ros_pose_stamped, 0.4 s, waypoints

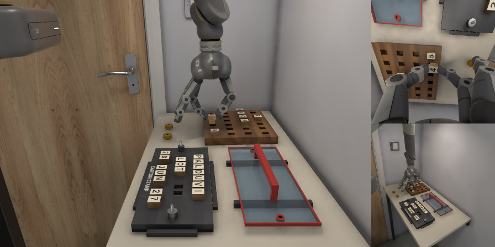R 537 165 87, 1 0 -100, -98 18 -1, 18, tips 0 -22 175, 30 99 175, 0 20 177, -30 101 174. Camera 347 -590 354, 13 92 -36, 99 -16 -4
pose: {position: {x: 0.5369, y: 0.1649, z: 0.0873}, orientation: {x: -0.639, y: 0.769, z: -0.005, w: 0.004}}
gripper: {position: 0.0181}
thumb: {thumb_x: 0.0000, thumb_y: -0.0217, thumb_z: 0.1751}
index: {index_x: 0.0303, index_y: 0.0992, index_z: 0.1749}
middle: {middle_x: 0.0000, middle_y: 0.0196, middle_z: 0.1772}
ring: {ring_x: -0.0303, ring_y: 0.1015, ring_z: 0.1739}

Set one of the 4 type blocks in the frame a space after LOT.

pose: {position: {x: 0.4868, y: 0.0701, z: 0.1051}, orientation: {x: -0.638, y: 0.770, z: 0.000, w: 0.001}}
gripper: {position: 0.0031}
thumb: {thumb_x: 0.0000, thumb_y: -0.0073, thumb_z: 0.1695}
index: {index_x: 0.0303, index_y: 0.0959, index_z: 0.1757}
middle: {middle_x: 0.0000, middle_y: -0.0016, middle_z: 0.1687}
ring: {ring_x: -0.0303, ring_y: 0.1001, ring_z: 0.1739}
